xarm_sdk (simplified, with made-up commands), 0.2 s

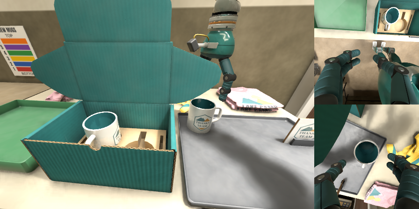R 553 -109 151, 0 1 -100, 90 43 0, 98, tips 0 -58 146, 12 57 147, -12 57 146. L 288 310 348, 1 0 -100, 0 -100 0, 29, tips 0 24 145, 12 -23 146, -12 -23 146. Base. Head 6 29. Camera 199 9 279, 87 9 -48, 10 -100 0
right.set_servo_cartesian([552.8, -109.2, 150.8, 179.8, -0.4, 115.7])
right.set_gripper_position(659)
right.move_thumb(0.0, -58.3, 145.5)
right.move_index(11.5, 56.6, 146.7)
right.move_middle(-11.5, 56.6, 146.4)
left.set_servo_cartesian([288.4, 309.9, 347.6, 179.9, -0.4, 0.2])
left.set_gripper_position(198)
left.move_thumb(0.0, 23.7, 145.1)
left.move_index(11.5, -22.8, 146.3)
left.move_middle(-11.5, -22.8, 146.3)
base.move(0.0, 0.0, 0.0)
head.move(5.6, 28.5)

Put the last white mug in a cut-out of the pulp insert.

right.set_servo_cartesian([556.7, -106.8, 141.8, 179.5, -0.3, 115.8])
right.set_gripper_position(665)
right.move_thumb(0.0, -58.9, 145.4)
right.move_index(11.5, 56.6, 146.6)
right.move_middle(-11.5, 57.0, 146.4)
left.set_servo_cartesian([288.2, 309.8, 347.7, 179.9, -0.5, 0.2])
left.set_gripper_position(201)
left.move_thumb(0.0, 24.0, 145.2)
left.move_index(11.5, -23.0, 146.1)
left.move_middle(-11.5, -23.0, 146.1)
base.move(0.0, 0.1, 0.0)
